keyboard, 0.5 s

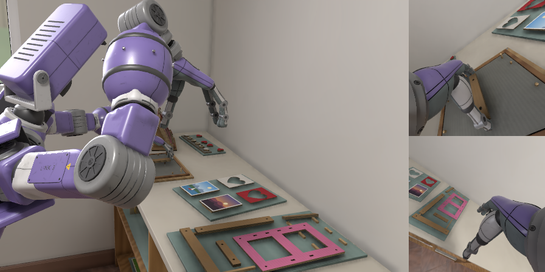R -17 214 818, 0 100 0, 94 0 35, 96, tips 15 -12 123, 21 106 124, 4 106 125, -13 107 122. L -183 623 1679, 6 100 0, -93 6 -37, 96, tips 15 24 116, 21 -114 120, 4 -114 121, -13 -109 121. Base. Camera 661, 1 29 96, 100 -4 0

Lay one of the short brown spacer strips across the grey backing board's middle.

L> f2
